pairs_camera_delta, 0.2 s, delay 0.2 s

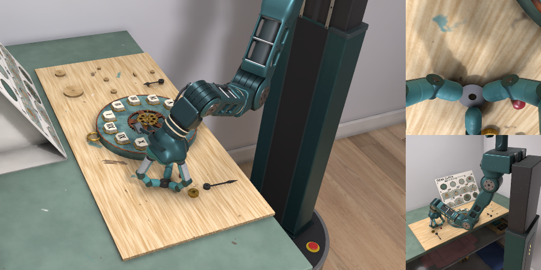R -89 117 1300, -9 80 59, 92 -16 35, 25, tips 0 -22 136, 17 10 136, -18 10 137. Base. Camera 889, 9 -80 -60

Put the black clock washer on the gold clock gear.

position x=-4 y=-66 z=-12 rotation rx=-0.1 ry=+2.5 rz=+1.4 grip=-15 thumb thumb_x=+0 thumb_y=+2 thumb_z=-1 index index_x=-4 index_y=-2 index_z=-2 middle middle_x=+4 middle_y=-2 middle_z=-3 | base forward=+0 left=+0 turn_left=+0.0
